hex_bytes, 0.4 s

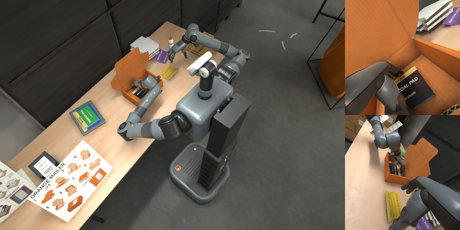R -4 1182 1165, 0 100 -1, -97 0 -26, 94, tips 16 -9 123, 29 102 125, 6 102 124, -18 102 121. L -264 1322 1006, -3 100 2, 76 4 -65, 96, tips 17 17 120, 29 -106 124, 6 -110 124, -18 -107 121. Base. Camera 2237, -3 86 51, 100 4 0

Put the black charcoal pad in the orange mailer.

8008008008008008000558008008008008008008008008008008008008028056EA8008008003347FE6BC8457F68A282C800863809800800800800800800
